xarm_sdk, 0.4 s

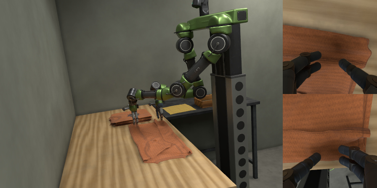R 331 -229 71, 0 0 -100, -10 -99 0, 32, tips 0 -25 146, 12 24 147, -12 24 147. L 530 -259 67, 0 0 -100, -9 -100 0, 32, tips 0 25 145, 12 -24 146, -12 -23 147. Base. Camera 956 1495 646, -27 -94 -20, -95 30 -12
right.set_servo_cartesian([330.8, -228.8, 70.6, -179.9, -0.1, -5.9])
right.set_gripper_position(218)
right.move_thumb(0.0, -25.4, 145.7)
right.move_index(11.5, 24.0, 146.7)
right.move_middle(-11.5, 24.0, 146.6)
left.set_servo_cartesian([529.9, -258.9, 67.1, -179.8, 0.0, -5.3])
left.set_gripper_position(214)
left.move_thumb(0.0, 25.2, 145.3)
left.move_index(11.5, -24.0, 146.3)
left.move_middle(-11.5, -23.5, 146.5)
base.move(0.0, 0.0, 0.0)

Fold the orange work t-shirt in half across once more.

right.set_servo_cartesian([330.8, -228.6, 70.7, -179.9, -0.1, -5.6])
right.move_thumb(0.0, -25.4, 145.6)
right.move_index(11.5, 24.4, 146.6)
right.move_middle(-11.5, 24.3, 146.5)
left.set_servo_cartesian([530.2, -262.7, 66.1, -179.7, 0.1, -5.8])
left.move_thumb(0.0, 24.5, 145.4)
left.move_index(11.5, -24.4, 146.1)
left.move_middle(-11.5, -23.5, 146.9)
base.move(-0.1, 0.0, 0.0)
